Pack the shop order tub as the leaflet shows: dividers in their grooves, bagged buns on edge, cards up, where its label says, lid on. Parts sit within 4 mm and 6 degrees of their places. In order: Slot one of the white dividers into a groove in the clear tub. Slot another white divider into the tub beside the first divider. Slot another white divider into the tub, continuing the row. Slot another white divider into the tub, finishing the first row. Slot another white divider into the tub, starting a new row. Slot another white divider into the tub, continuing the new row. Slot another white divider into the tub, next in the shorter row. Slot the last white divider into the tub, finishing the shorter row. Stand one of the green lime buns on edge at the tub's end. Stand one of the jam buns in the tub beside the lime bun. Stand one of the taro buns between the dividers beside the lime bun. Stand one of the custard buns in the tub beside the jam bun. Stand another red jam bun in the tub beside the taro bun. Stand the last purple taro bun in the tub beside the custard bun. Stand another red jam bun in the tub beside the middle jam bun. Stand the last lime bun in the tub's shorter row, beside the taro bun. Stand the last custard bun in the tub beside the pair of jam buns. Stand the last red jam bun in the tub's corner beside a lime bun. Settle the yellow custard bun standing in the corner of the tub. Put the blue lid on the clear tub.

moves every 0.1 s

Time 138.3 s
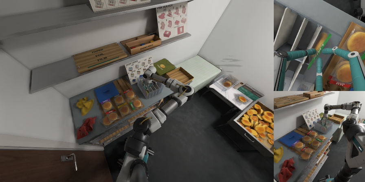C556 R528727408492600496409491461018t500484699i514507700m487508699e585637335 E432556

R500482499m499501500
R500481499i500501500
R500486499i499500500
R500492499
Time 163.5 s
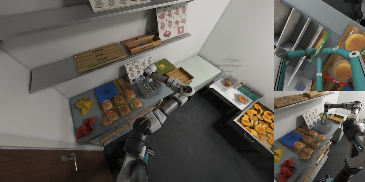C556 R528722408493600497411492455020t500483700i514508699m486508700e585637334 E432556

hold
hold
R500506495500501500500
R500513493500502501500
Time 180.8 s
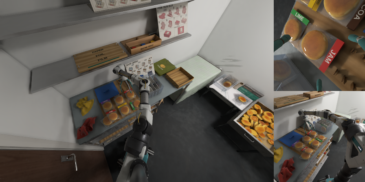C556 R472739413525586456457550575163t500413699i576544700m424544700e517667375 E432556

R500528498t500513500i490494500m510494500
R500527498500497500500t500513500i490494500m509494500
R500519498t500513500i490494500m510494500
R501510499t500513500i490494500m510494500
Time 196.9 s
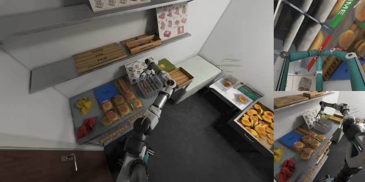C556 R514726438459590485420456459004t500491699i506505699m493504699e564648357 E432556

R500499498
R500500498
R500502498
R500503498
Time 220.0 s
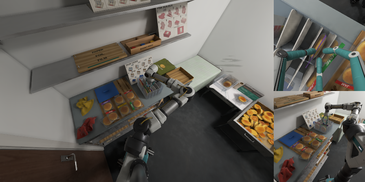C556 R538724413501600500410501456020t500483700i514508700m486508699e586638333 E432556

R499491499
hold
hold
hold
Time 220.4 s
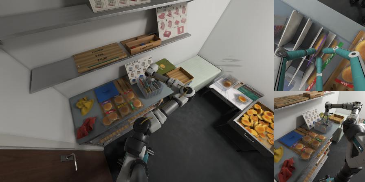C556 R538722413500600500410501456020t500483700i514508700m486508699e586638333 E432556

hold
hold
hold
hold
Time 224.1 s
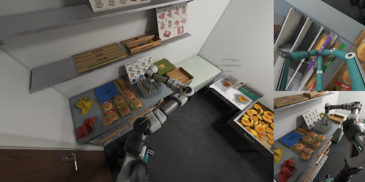C556 R537727413500600500411500455004t500491699i507505699m493504699e585638334 E432556

hold
hold
R499498499
hold
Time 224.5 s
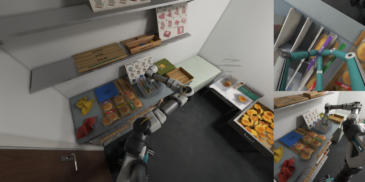C556 R537727413500600500411500455004t500491699i507505699m493504699e585638334 E432556

hold
hold
hold
hold
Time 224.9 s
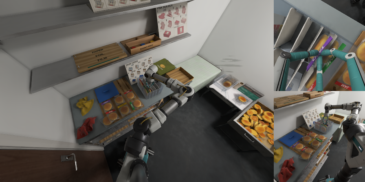C556 R537727413500600500411500455004t500491699i507505699m493504699e585638334 E432556

hold
hold
hold
hold
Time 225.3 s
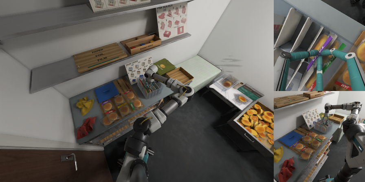C556 R537727413500600500411500455004t500491699i507505699m493504699e585638334 E432556

hold
hold
hold
R499500499
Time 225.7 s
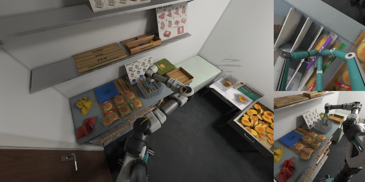C556 R537727413500600500411500455004t500491699i507505699m493504699e585638334 E432556

R499501499
R499504499
R499505499e498507505
R500504499
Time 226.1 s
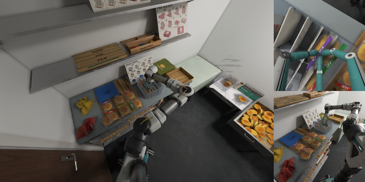C556 R537728413501600500411500455004t500491699i507505699m493504699e585639334 E432556

R500502499
R500501499
hold
hold
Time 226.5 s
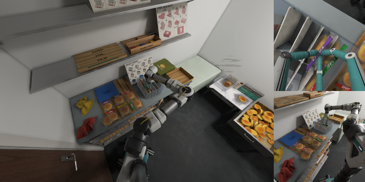C556 R537729413500600500411500455004t500491699i507505699m493504699e585640334 E432556

hold
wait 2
R499493498
R499488498
R500490497
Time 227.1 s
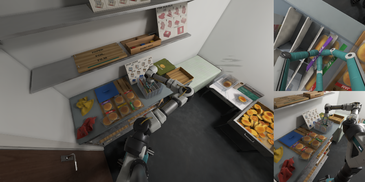C556 R537728413501600500411500455004t500491699i507505699m493504699e585639334 E432556

R501496496
R501504496
R500507497
R499506499
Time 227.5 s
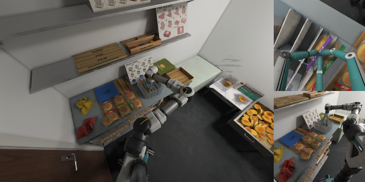C556 R538728412500600500411500455004t500491699i507505699m493504699e586639333 E432556

hold
R499500499
hold
hold
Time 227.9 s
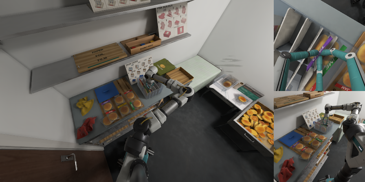C556 R538729412500600500411500455004t500491699i507505699m493504699e586639334 E432556

hold
hold
R499497499i498498499
R499496499t500498500i502500500m498501500
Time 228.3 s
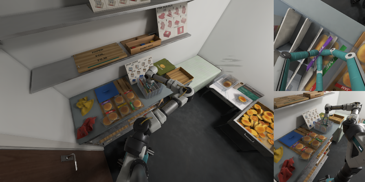C556 R538729412500600500411500455004t500491699i507505699m493504699e586639334 E432556

R499495499t500494500i506503500m494503500
R500494499t500493500i507503500m493504500
R500491499i505503500
R499487499
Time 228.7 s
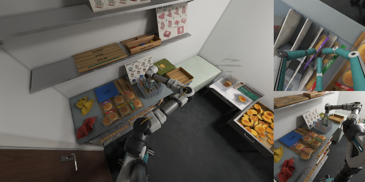C556 R538727412501600500411500455019t500484699i514508699m486508699e586639333 E432556

R499483499
R499481499
R500486499
R499492499
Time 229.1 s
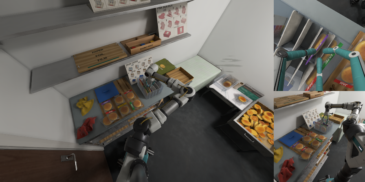C556 R538722412500600500411500455019t500484699i514508699m486508699e586638333 E432556

hold
R499498499
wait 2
R500501501500503500500
R501504502500506501500
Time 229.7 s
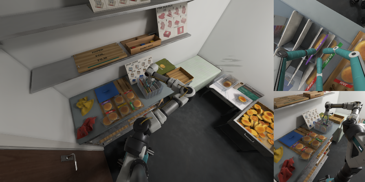C556 R538722412500600500410500456019t500484699i514508699m486508699e586637333 E432556

R502509503500508501500
R502513503500508500500
R501517502
R499518501e496508508
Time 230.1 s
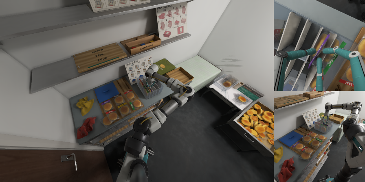C556 R539726414500600500407500464019t500484699i514508699m486508699e585638334 E432556

R499513499
R499506499
hold
hold
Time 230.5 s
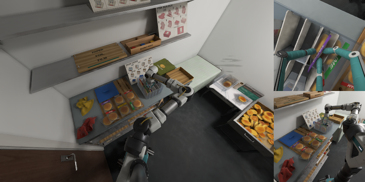C556 R539730414500600500407500464019t500484699i514508699m486508699e585639335 E432556

hold
Rt500504500i496498500m503498500
hold
Rt500504500i496498500
Rt500504500i496498500m503498500
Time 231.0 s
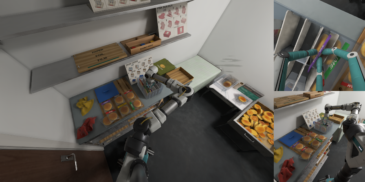C556 R539730414500600500407500464012t500488699i510506699m489507699e585639335 E432556

Rm503498500
Rt500499500i500499500m500500501
Rt500502499i497498499m503498499
hold
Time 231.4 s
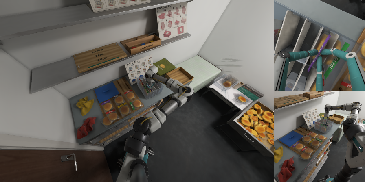C556 R539730414500600500407500464008t500490699i508505699m491506699e585639335 E432556

hold
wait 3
R499497499
R499495499
R499492499
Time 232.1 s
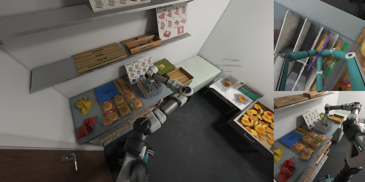C556 R538729414500600500407500464005t500491699i507504699m492505699e585639335 E432556

R499491498
R498491498500498500500i498498499
R497493497500496500500
R496495497500494500500
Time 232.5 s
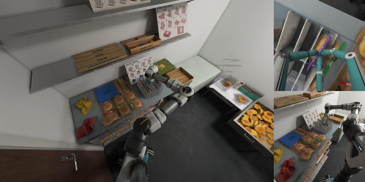C556 R538727413500600500407500462005t500491699i507504699m492505699e585639334 E432556

R496497496500493500500
R496498496500494500500
R498498497500496500500
hold
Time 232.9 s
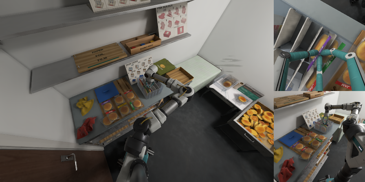C556 R537726413500600500410500456005t500491699i507504699m492505699e585639334 E432556

R499498499
hold
hold
hold
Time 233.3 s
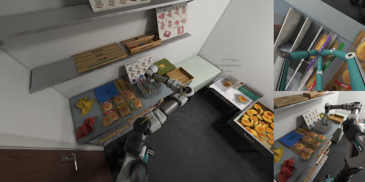C556 R537726413500600500411500455005t500491699i507504699m492505699e585639334 E432556

hold
hold
hold
hold
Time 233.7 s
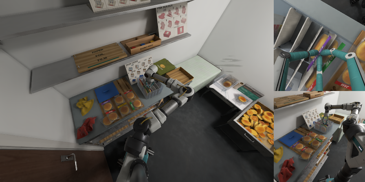C556 R537726413500600500410500455005t500491699i507504699m492505699e585639334 E432556

hold
hold
hold
hold
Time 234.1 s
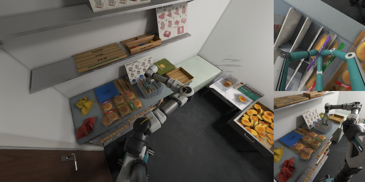C556 R537726413500600500411500455004t500491699i507504699m492505699e585639334 E432556

hold
hold
hold
hold
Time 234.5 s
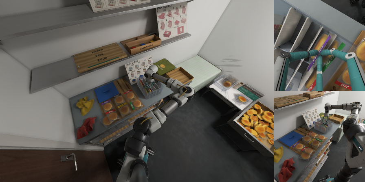C556 R537726413500600500411500455004t500491699i506504699m492505699e585639334 E432556

hold
hold
hold
R499499499
R499501499
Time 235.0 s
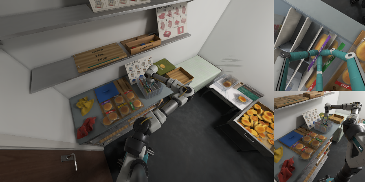C556 R537726413500600500411500455004t500491699i506504699m492505699e585639334 E432556

R499503499
R499504499
R499505499
R499504499
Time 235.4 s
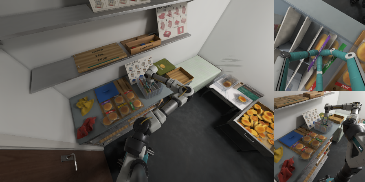C556 R537728413500600500411500455004t500491699i506504699m492505699e585639334 E432556

R499503499
hold
hold
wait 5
R500498499t500501500i500499500m500499500
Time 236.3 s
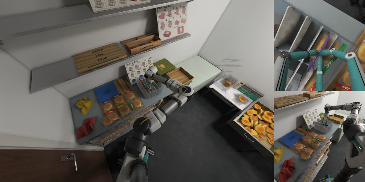C556 R537729413500600500411500455004t500491699i506504699m492505699e585639335 E432556

R500496499t500497500i503501500m497501500
R500495499t500494501i507503501m494503501
R499494499t500494501i507504501m494503501
R499491499
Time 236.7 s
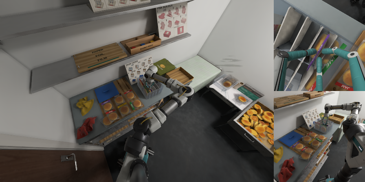C556 R537728413500600500411500455017t500485700i513507700m487508700e585639334 E432556

R499487499
R499482499
R499481498
R499485499
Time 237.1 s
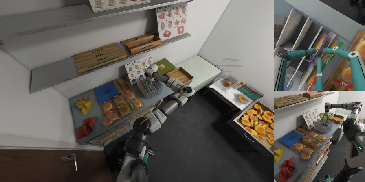C556 R537723413500600500410500455019t500484700i514508700m486508700e585638334 E432556

R499492499
hold
hold
R499507499e498507505
R499515499
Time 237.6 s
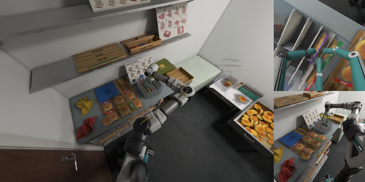C556 R537722413500600500410500455019t500484700i514508700m486508700e585638334 E432556

R499521499500501500500
R499521500
R499514499
hold
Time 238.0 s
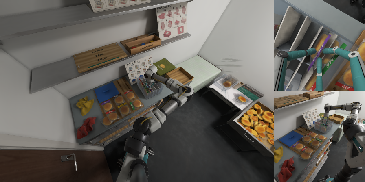C556 R537729413500600500410500456019t500484700i514508700m486508700e585639335 E432556

hold
hold
hold
Rt500504500i497498500m503499500
Rt500506500i495497500m505497500
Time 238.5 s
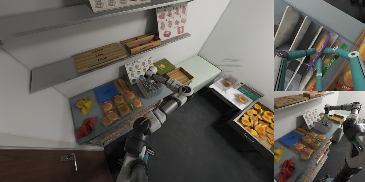C556 R537730413500600500410500456019t500484700i514508700m486508700e585639335 E432556

Rt500506500
Rt500502499i498499499m502499499
Rt500504498i496497498m504498498
Rt500504499
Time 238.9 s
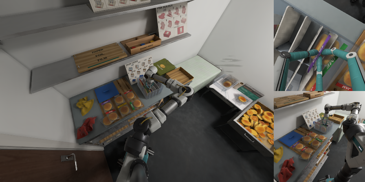C556 R537730413500600500410500456007t500491699i509505699m491505699e585639335 E432556

Ri496498499
Rm502498500
R499498499
R499496499
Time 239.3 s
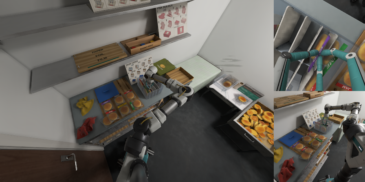C556 R537730413500600500410500456004t500492699i507505699m493505699e585639335 E432556

R499494499
R499492499m502498499
R500491499
R500492499
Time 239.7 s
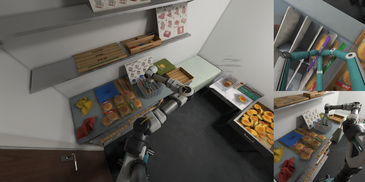C556 R537728413500600500410500456004t500492699i507505699m493505699e585639335 E432556

R501493499500499500500
R501495499
R501497499
hold
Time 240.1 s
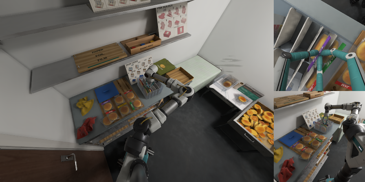C556 R537726413500600500410500455004t500492699i507505699m493505699e585639334 E432556

hold
hold
hold
hold
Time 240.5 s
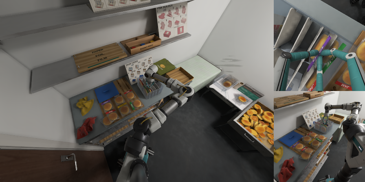C556 R538727413500600500411500455004t500492699i507505699m493505699e585639334 E432556

hold
hold
hold
hold
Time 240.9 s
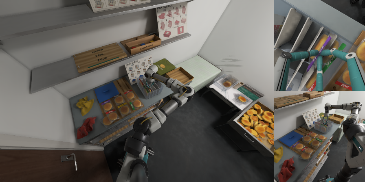C556 R538727413500600500411500455004t500492699i507505699m493505699e585639334 E432556

hold
R500499498
R500500498
R500502498
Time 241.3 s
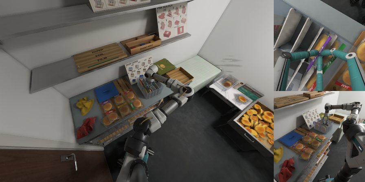C556 R538727413500600500411500455004t500492699i507505699m493505699e585639334 E432556

R499504499
R499506499
R499505499
hold
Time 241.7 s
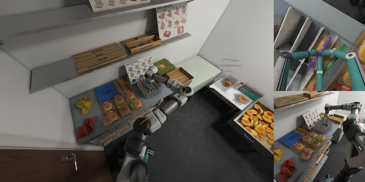C556 R538729413500600500411500455004t500492699i507505699m493505699e585639334 E432556

hold
hold
R499499499
hold
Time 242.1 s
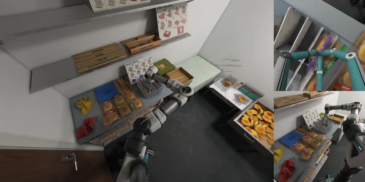C556 R538729413500600500411500455004t500492699i507505699m493505699e585639334 E432556

hold
R500498499t500500499i500499500m500499500
R500497499t500496500i504501500m496502500
R500495499t500493500i507503500m493503500
R499494499t500493501m493503501
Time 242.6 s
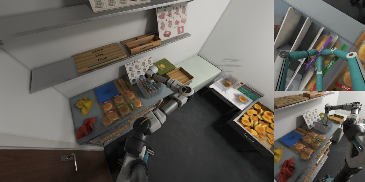C556 R538729413500600500411500455011t500488699i510506699m490506699e585639334 E432556

R499491499t500496500i504502501m496502501
R499487499
R499483499
R499481499e499502502
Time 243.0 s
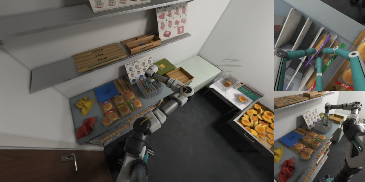C556 R538725413500600500410500455020t500484699i514508700m486508700e585638334 E432556

R499485499
R499491499
hold
hold
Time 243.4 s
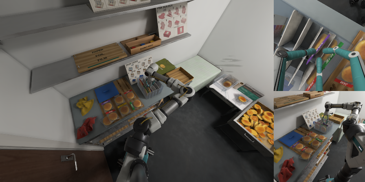C556 R538722413500600500411500455020t500484699i514508700m486508700e586638333 E432556

hold
R500501500501503500500
R500503500501507500500
R500507500500509500500
R500511500500509500500
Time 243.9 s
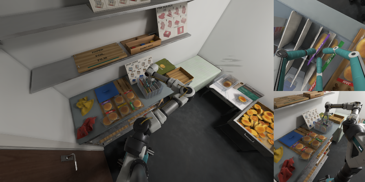C556 R538723413500600500408500461020t500484699i514508700m486508700e586638333 E432556

R500517500500507500500
R500519500
R500514499
hold
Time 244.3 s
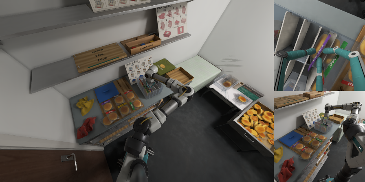C556 R538729413500600500406500466020t500484699i514508700m486508700e585639334 E432556

hold
hold
hold
R499499499t500504500i495497500m505497500
hold
